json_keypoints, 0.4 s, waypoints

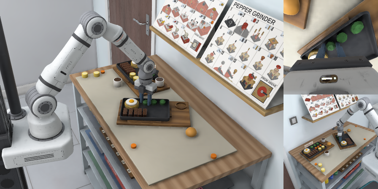R 570 150 901, 0 0 -100, 69 -73 0, 35. Base. Camera 180 -1333 1968, 20 81 -55, 97 -24 0
{"arm": {"points": [570.5, 149.8, 1020.9, 551.7, 169.9, 900.9, 589.3, 130.1, 900.9]}, "base": [0.0, 0.0, 0.000]}

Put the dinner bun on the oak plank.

{"arm": {"points": [574.2, 138.7, 1062.1, 556.7, 159.7, 942.1, 594.0, 119.5, 942.1]}, "base": [0.0, 0.0, 0.001]}
